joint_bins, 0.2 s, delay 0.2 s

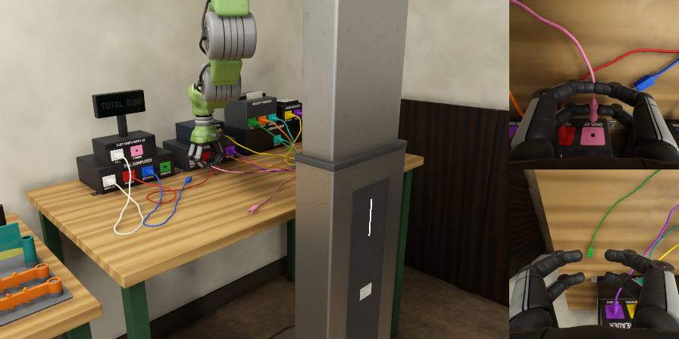R joints 47 2 57 37 39 -117 -99, 406 -549 144, 0 0 -100, -2 100 0, 28, tips 19 -22 131, 18 22 131, -18 22 131, -18 -22 131. L joints -25 -2 38 48 32 -102 -33, 464 20 27, -1 0 -100, -1 100 0, 0, tips 17 3 129, 18 -5 128, -18 -11 128, -18 10 128. Torso joints 842. Base. Camera -724 810 477, 73 -61 -31, -65 -76 -2

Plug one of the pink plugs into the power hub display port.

128 128 128 128 128 128 128 57 128 128 128 128 128 128 128 128 128 128 128 128 130 136 124 123 127 130 125 0 128 128 128 128 128 128 128 128 128 128 128 128 128 128 128 128
